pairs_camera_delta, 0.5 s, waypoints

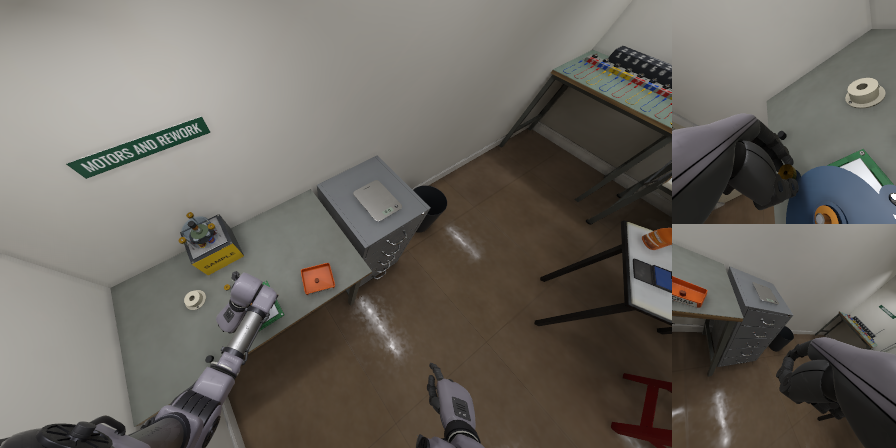R 261 452 632, 0 50 86, 31 -82 48, 0, tips 32 78 94, 26 110 121, 5 41 64, -11 37 59, -27 36 54. L -357 340 852, 0 50 87, 74 -58 33, 17, tips 15 -29 124, 22 -61 126, 5 -62 125, -12 -43 56, -28 -40 51. Base. Camera 1019, 0 -50 -87

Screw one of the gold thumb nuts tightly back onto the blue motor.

R: position x=+0 y=+0 z=+0 index index_x=+0 index_y=+0 index_z=+0 middle middle_x=+0 middle_y=+0 middle_z=+0 ring ring_x=+0 ring_y=+0 ring_z=+0 little little_x=+0 little_y=+0 little_z=+0 | L: position x=+1 y=+1 z=+5 rotation rx=+0.3 ry=+2.0 rz=+3.6 grip=-15 thumb thumb_x=+2 thumb_y=-16 thumb_z=-5 index index_x=-1 index_y=+10 index_z=-4 middle middle_x=+0 middle_y=+7 middle_z=-2 ring ring_x=+0 ring_y=+0 ring_z=+0 little little_x=+0 little_y=+0 little_z=+1
